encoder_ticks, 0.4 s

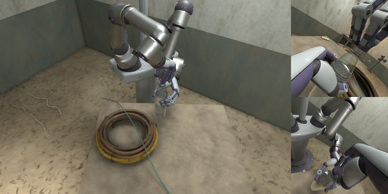R joints -3 30 65 17 93 -100, 474 -238 243, -1 0 -100, -24 97 1, 25, tips 16 31 136, 24 72 138, 6 72 138, -13 68 134. L joints -43 56 116 -2 -52 63, 479 -252 129, 1 -94 -33, -100 -1 -1, 43, tips 17 -18 136, 25 -76 138, 6 -79 138, -15 -82 133. Camera 1031 -720 842, -59 41 -70, 57 82 0
2019,2389,2786,2237,3111,914,25,16,31,136,24,72,138,6,72,138,-13,68,134,1555,2686,3364,2023,1459,2770,43,17,-18,136,25,-76,138,6,-79,138,-15,-82,133

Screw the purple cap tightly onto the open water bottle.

2021,2389,2793,2237,3105,910,10,18,49,131,23,61,134,5,65,135,-13,68,134,1556,2687,3365,2023,1459,2771,28,19,-50,128,23,-56,131,5,-67,134,-15,-79,133
